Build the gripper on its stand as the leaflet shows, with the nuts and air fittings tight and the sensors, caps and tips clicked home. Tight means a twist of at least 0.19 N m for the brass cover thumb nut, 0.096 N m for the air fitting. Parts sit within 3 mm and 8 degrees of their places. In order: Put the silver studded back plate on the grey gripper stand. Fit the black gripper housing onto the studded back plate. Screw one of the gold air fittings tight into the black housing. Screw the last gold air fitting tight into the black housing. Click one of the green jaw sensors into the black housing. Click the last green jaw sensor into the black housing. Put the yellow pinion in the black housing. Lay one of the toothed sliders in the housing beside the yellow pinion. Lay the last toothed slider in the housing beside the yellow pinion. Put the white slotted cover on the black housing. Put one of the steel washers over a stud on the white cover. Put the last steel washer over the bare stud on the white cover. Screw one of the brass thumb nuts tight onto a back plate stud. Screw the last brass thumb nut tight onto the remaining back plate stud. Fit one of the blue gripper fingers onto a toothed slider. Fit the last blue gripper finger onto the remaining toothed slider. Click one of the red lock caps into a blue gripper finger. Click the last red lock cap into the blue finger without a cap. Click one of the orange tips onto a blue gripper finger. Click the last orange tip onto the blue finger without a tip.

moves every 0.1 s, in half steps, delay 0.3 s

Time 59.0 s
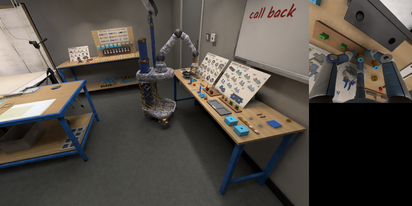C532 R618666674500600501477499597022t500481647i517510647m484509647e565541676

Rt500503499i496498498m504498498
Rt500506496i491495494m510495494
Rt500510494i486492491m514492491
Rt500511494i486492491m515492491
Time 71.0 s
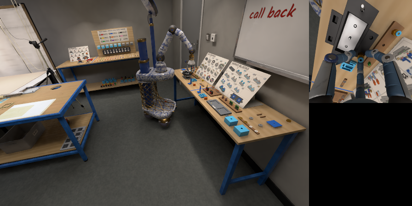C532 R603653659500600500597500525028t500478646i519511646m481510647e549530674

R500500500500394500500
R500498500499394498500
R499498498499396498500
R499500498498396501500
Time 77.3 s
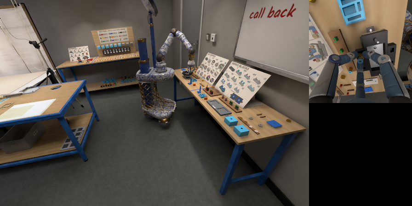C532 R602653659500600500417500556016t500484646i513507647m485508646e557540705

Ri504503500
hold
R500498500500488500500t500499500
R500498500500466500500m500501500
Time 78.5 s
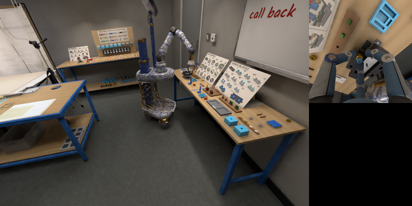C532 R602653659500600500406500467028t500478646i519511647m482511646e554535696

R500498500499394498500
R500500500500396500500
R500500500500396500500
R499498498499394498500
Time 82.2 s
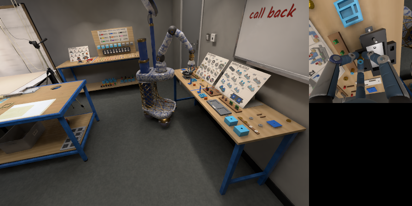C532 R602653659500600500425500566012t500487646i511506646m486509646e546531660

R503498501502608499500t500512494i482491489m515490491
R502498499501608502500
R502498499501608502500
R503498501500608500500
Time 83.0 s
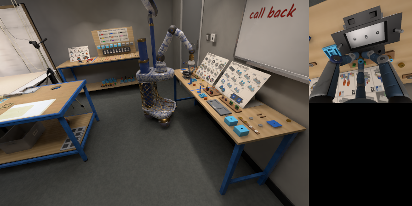C532 R602653659500600500566500575011t500488646i511505646m487509646e548530670

R501498497501608502500
R501498497501608502500e507502526
R501500497500608500500
R502500499500608500500i482493489m513489491
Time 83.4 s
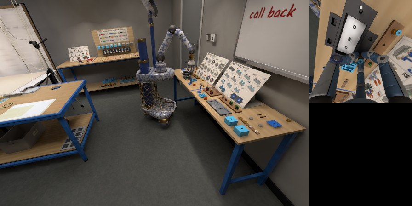C532 R602653660500600500600500501011t500487646i511505646m487508646e549530675

R499500498501610502500
R500500500501608502500
R500500500500608500500
R497500499500608500500
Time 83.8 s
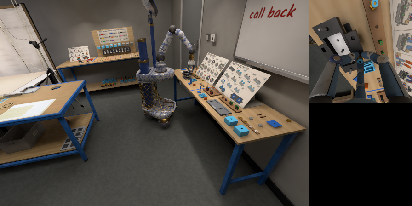C532 R602653659500600500569500427011t500487646i511505646m486508646e550531680

R497500499501608502500
R498500501501608502500e508510535
R498500501501608502500
R498500501501608502500
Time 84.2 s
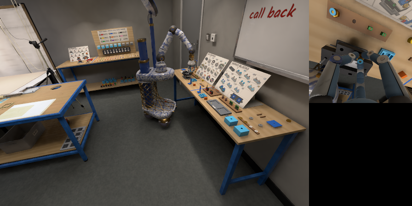C532 R603653659500600500492500400011t500487646i510505646m486508646e551532685

R498500501501608502500
R498500501501608502500
R498500501501608502500
R498500501501608502500
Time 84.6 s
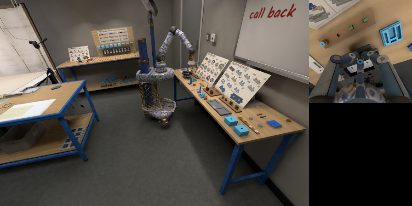C532 R603653659500600500421500438011t500487646i510505646m486508646e553534692

R501500502501596502500
R501500502501574502500e509518534
R501498502501546502500t501512494i480496490m510486492
Rt501512494m509484492
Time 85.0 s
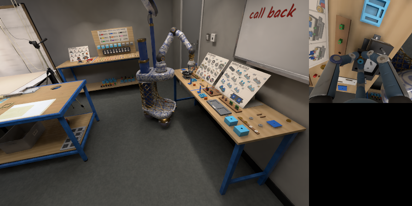C532 R602653659500600500401500516011t500487646i511504646m487509645e555537700

R498500501500504500500t501512493i482499491m510482491
Rt501512493i482500491
R501498502t501512494i482501492m510481491
Rt501512494i482502492
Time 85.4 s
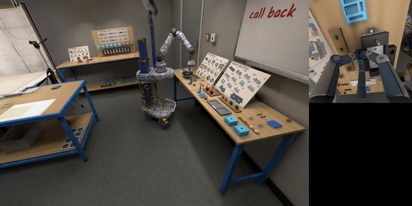C532 R602653659500600500414500552011t500487646i511501645m488512645e557540704

Rt501512493m509480490
Rt501506497i492499496m507492496
Rt500501500i500500499m501500500
Rt500499500i501501500m499500500
Rt500499500i501501500m498500500
Rt500498500i501502500m498500500
Rt500498500i501502500m497501500
Rt500494499i506507500m494501500
Rt500495500i507509500m494500500
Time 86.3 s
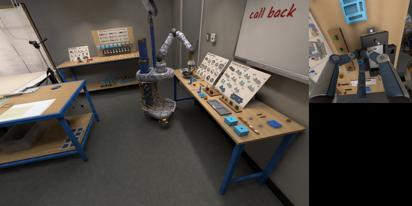C532 R602653659500600500415500552015t500485646i513501646m487513646e557539704

Ri505508501m497499501
Ri502504501m500498501
R500500500500488500500
R500500500500466500500t500499500m500498500
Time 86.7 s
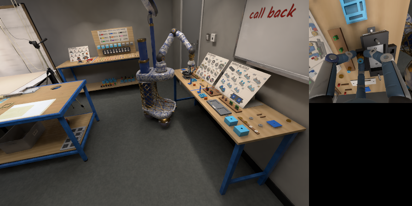C532 R602653659500600500415500552027t500480646i518508646m481513646e557539704

R499500498499438498500
R499500498499414498500
R500498500499402498500
R500498500499406498500
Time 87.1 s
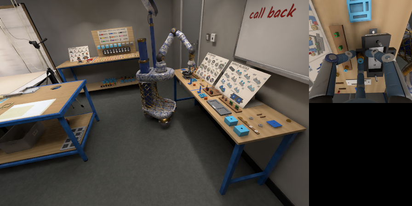C532 R602653659500600500406500535028t500479646i519511647m481511647e556539703

R500498500499426498500t500504500i496498500m505498500
R500500500499452498500
R500500500500476500500t500504500i496498500m505498500
R500500500500492500500t500504500i496498500m505497500
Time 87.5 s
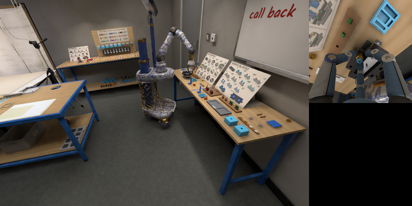C532 R602653659500600500406500467028t500478646i519511646m481510647e554535696

R500500500500498500500t500504500i496498500m505497500
Rt500499500i496497500m501499499
Ri496497500
Rt500504498i497498498m506496497
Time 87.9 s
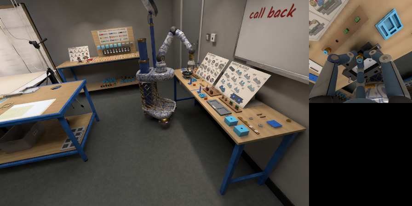C532 R602653659500600500412500452018t500483647i514508647m486509647e554534694

Rt500510496i491495494m513492494
R500500500500512500500t500512495i488493492m516491492
R500498500500534500500
R500498500500546500500t500511495i488493493m515490491
R502500499500548500500t500512495i486493492m516488491
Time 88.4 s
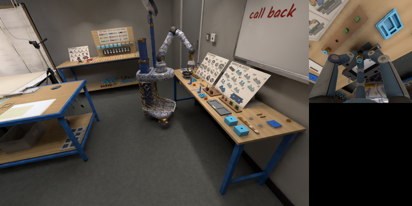C532 R602653659500600500412500453014t500484646i511507646m487508647e554534694

R502500499501538502500t500510496i487495493m513488492
R500498500500518500500m511488493
Rt500511495i484496492m512486491
R500498500500500500500t500509495i485498493m510487492
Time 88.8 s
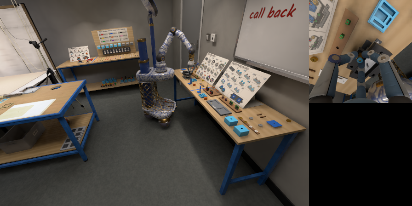C532 R602653659500600500401500484012t500485646i512505646m490510647e554535697

Rt500511495i484497492m511486491
Rt500512494i482496491m513484490
Rt500514493i481495489m514483488
R500500500500512500500
R500500500500534500500
R500498500501546502500t501513493i481496490
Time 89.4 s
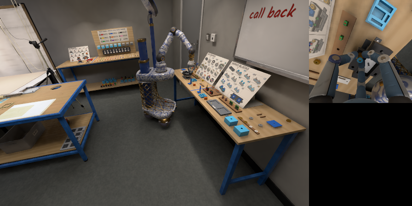C532 R602653659500600500401500488012t500485646i512505646m490509647e555536697

R501498502501550502500
R501500502500538500500t501513494i480498490m513482489
R500500500500518500500t501513494i480499491m512481489
hold
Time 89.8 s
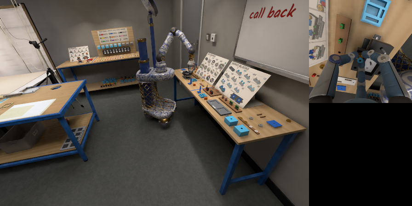C532 R602653659500600500400500509011t500486646i513504646m491509646e555537699

Rt501513493i479501490m511480489
Rt501512493
Rt501512493
Rt501512494i478501490m511479489
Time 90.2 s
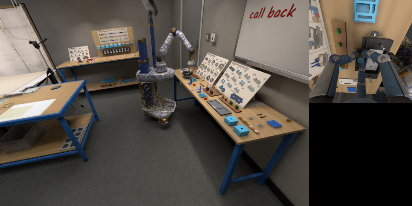C532 R602653659500600500403500526011t500486646i513504646m491510646e556538701

Rt501506497i490498496m507492495
Rt500501500i500500501m501500500
Rt500499500i501501500m499500500
Rt500498500i501501500m498500500
Ri501501499m498500499
Rt500497499i502502499m498500499
Rt500495500i504505500m493501500
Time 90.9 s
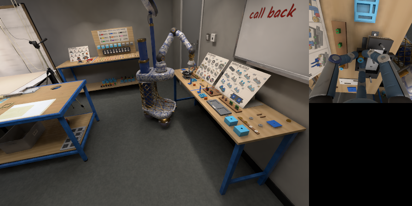C532 R602653659500600500403500526015t500485646i515504647m490511647e556538701

hold
Rt500497501i502504501m494500501
hold
R500500500500490500500
R500500500500470500500i500501500
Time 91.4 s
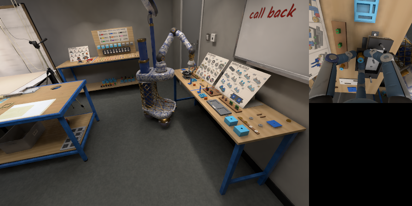C532 R602653659500600500403500526024t500480646i518508646m485512646e556538701

R500498500499444498500
R500498500499420498500
R500500500499406498500
R502500499499400498500
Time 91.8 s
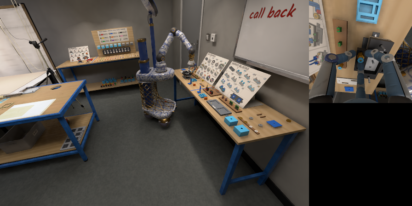C532 R602653659500600500401500516027t500478647i518510647m482511647e556537700

R499498498499400498500
R499498498499400498500m499500500
R500498500499400498500
R500498500499402498500
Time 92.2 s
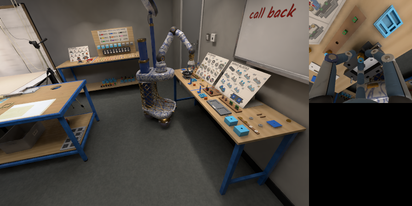C532 R602653659500600500413500450027t500478647i519511647m482511647e554534694

R500500500500406500500
R500500500500414500500
R500500500500432500500t500505500i495497500m504497500
R500498500500458500500
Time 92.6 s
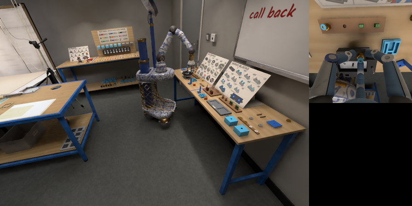C532 R602653659500600500472500404028t500478647i519511647m481511647e552532687

R502498499500480500500t500505500m505497500
Rt500505500i495497500m505497500
Rt500505500i495497500m505497500
R500500500500500500500t500500499i495497500m505497500
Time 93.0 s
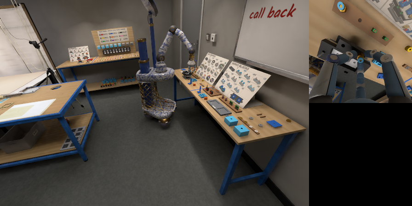C532 R602653659500600500523500403021t500482647i516509647m483509647e551531683

Rt500505497i494497496m507496496
Rt500510495i489494493m512493493
Rt500512495i488494492m513493492
R498500501500512500500
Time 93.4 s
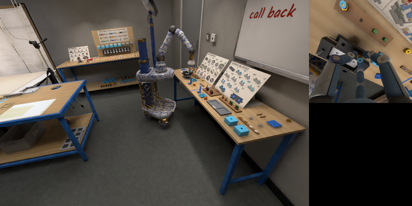C532 R602653659500600500526500403014t500484647i512507648m487507648e551531683

R500500500500532500500t500510495
R500500500500558500500m511491493
R500500500500584500500t500509496i487494493
R500500500501600502500t500511495i484495491m510487492
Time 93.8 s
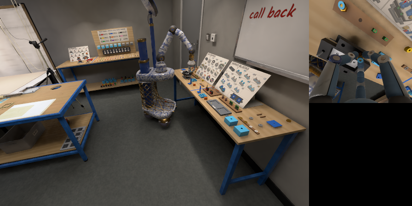C532 R602653659500600500519500402012t500486646i512506647m489508647e551531683

R500500500501604502500t500509496i485498493m508486493e509508534
R498500501501604502500t500510495i484500493m509483491
R499500503500604500500t500512494i482501492m509480490
R501500502500592500500t500511495i484501493m506481492
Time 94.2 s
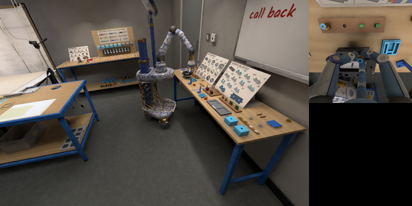C532 R602653659500600500456500410012t500486646i513501645m491512646e552532687

R500500500501570502500t500510495i484504494
R498500501501544502500t501511494i483505493m506479491
R499500503500518500500t501513493i483505493m508477489
Rt501513493i483506493m508476489
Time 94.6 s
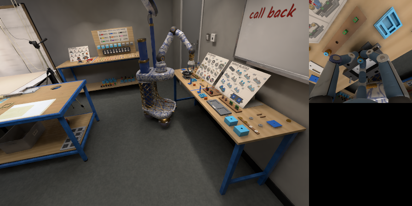C532 R602653659500600500408500462011t500486646i511501645m492512646e554534694

Rt501513493i483507494
Rt501513493i483508494
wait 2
Rt500507497i492502497m505488495
Rt500499500i500499500m501500500
Ri501501500m499500500
Rt500498500i501502500m498500500
Rt500498500i501503500m497500500
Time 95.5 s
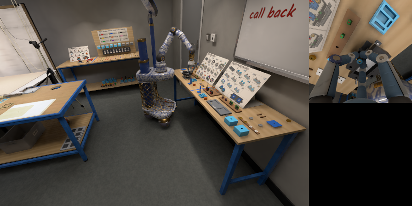C532 R603653659500600500403500475010t500487646i510500644m492512646e555535696

Rt500498500i501503500m496500500
Rt500495500i505508501m492500501
Ri507509501m492498500
Ri506510502m494498501
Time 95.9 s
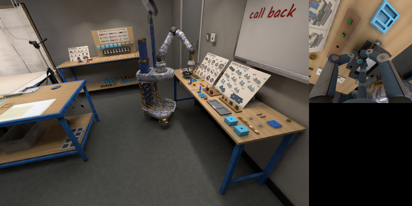C532 R603653659500600500403500475015t500484646i513500645m491514646e554535696

Ri502505501
R500498500500488500500m499499501
R500498500500466500500t500499500m499499500
R499500498499438498500
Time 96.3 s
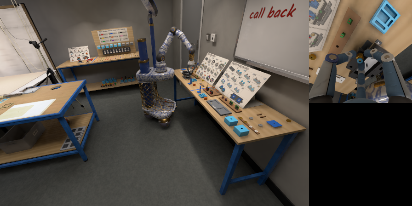C532 R602653659500600500403500474026t500479646i519509646m483512646e554535696

R499500498499414498500
R500498500499404498500
R502498499499406498500
R502500499500424500500t500504500i497498500m504497500
